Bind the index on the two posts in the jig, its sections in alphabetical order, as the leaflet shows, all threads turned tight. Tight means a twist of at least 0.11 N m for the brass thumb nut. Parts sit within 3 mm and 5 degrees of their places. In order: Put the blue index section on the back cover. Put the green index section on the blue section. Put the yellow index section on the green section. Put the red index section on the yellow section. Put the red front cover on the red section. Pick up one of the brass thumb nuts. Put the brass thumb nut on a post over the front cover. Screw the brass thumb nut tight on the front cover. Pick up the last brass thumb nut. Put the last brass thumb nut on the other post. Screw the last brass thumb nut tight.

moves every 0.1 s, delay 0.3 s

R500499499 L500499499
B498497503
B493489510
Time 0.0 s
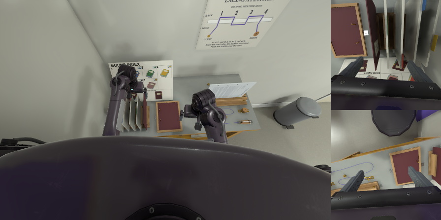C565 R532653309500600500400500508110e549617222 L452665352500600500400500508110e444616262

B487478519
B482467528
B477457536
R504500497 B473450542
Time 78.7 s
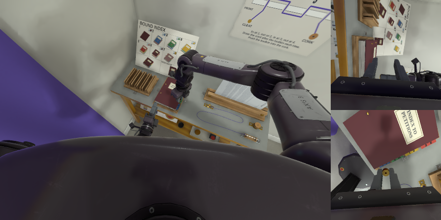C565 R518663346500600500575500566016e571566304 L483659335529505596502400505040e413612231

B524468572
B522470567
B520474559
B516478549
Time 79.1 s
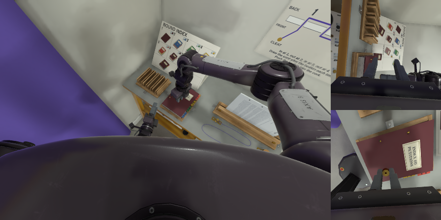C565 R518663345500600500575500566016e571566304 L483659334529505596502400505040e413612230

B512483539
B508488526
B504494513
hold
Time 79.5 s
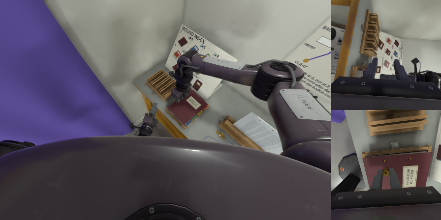C565 R517663345500600500575500566016e571566303 L482659334529505596502400505040e412612230

hold
hold
hold
hold
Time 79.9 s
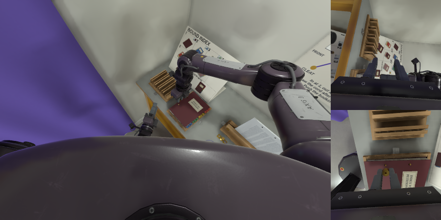C565 R518663345500600500575500566016e572566304 L483659334529505596502400505040e413612230

hold
hold
hold
R501506498
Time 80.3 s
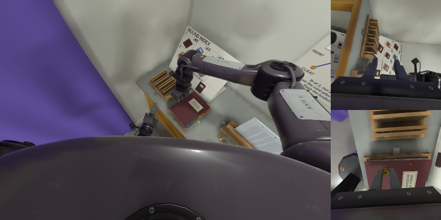C565 R518663345500600500575500566016e572566304 L483659334529505596502400505040e413612230

R501514497
R501518497
R501517498
R501512498
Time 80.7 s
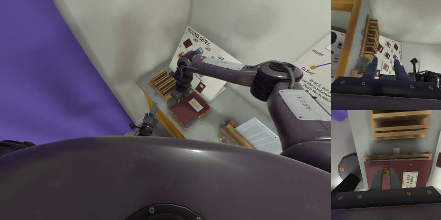C565 R518667345500600499575500566016e571568304 L483659334529505596502400505040e413612230

R501507499
R501506499
R500506498
R500506498
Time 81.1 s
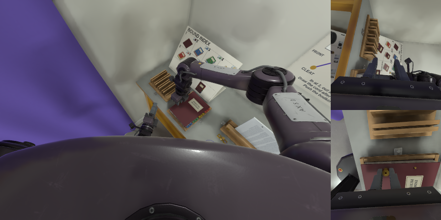C565 R518672345500600500575500566016e570571303 L483659334529505596502400505040e413612230

R500505499
hold
R500500499
hold
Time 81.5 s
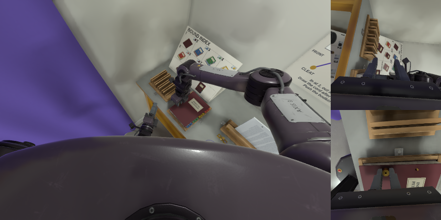C565 R518675344500600500575500566016e569572303 L483659334529505596502400505040e413612230

hold
R500499499500489500500
R500499499500478500500
R500499499500474500500
R500499499500474500500
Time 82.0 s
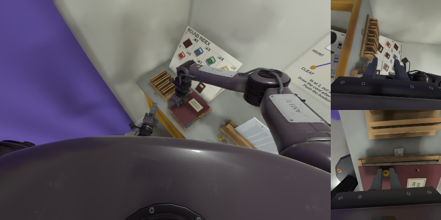C565 R518676344500600500571500570017e568572303 L483659334529505596502400505040e413612230

R500499499500484500500
hold
R501499499500499500500
hold
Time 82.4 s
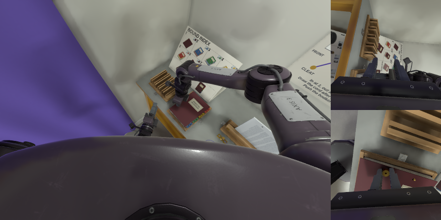C565 R518676344500600500545500590017e567569304 L483659334529505596502400505040e413612230

hold
R500499499500513500500
R500499499500527500500
R500499499500540500500
R500499498501549500500
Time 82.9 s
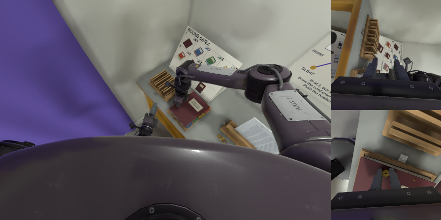C565 R518676344500600500546500589017e568570304 L483659334529505596502400505040e413612230

R500499498501553500500
R500499498500554500500
R500499498500555500500
R500499498500555500500
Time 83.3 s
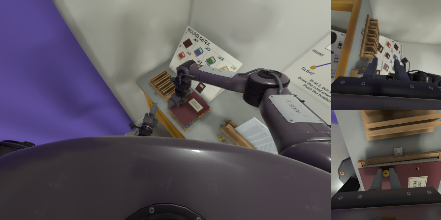C565 R518676344500600500590500543017e569575301 L483659334529505596502400505040e413612230

R500499498500555500500
R500499498500555500500
R500499498500554500500
R499499498500554500500
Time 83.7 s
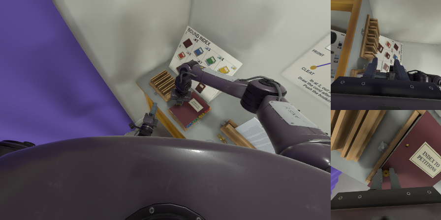C565 R518676344500600500592500462017e569581298 L483659334529505596502400505040e413612230

R499499499500555500500
R499499499500555500500
R499499499500554500500
R499499499500554500500
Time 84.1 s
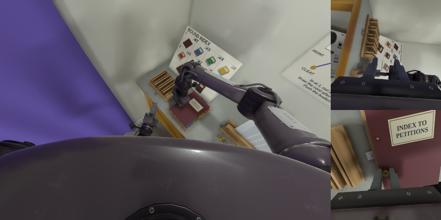C565 R518676344500600500534500406017e569586295 L483659334529505596502400505040e413612230

R499499499500555500500
R499499499500555500500
R499499499501554500500
R500499499501555500500
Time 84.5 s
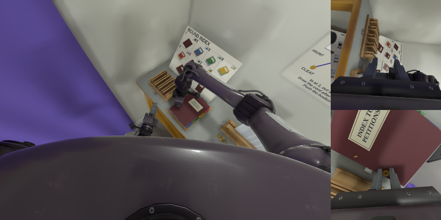C565 R518676344501600499453500412017e567591291 L483659334529505596502400505040e413612230

R500499499500555500500
R500499499500554500500
R500499499500555500500
R500499499501555500500
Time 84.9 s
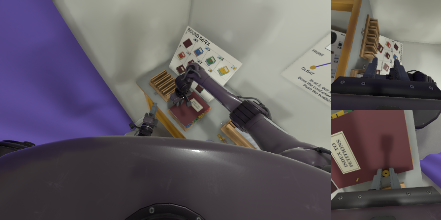C565 R518676344500600500403500476017e565595288 L483659334529505596502400505040e413612230

R500499499501554500500
R499499500500554500500e487512487
R499499500500555500500e478519477
R499499500501555500500e473524467
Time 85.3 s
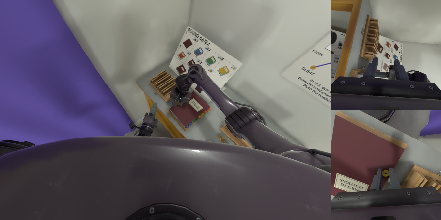C565 R518676344500600500417500555017e562600283 L483659334529505596502400505040e413612230

R499499500501554500500e475523463
R500500499501554501500e481518465
R500500499501555501500e487513471
R500500499500553500500e490509477
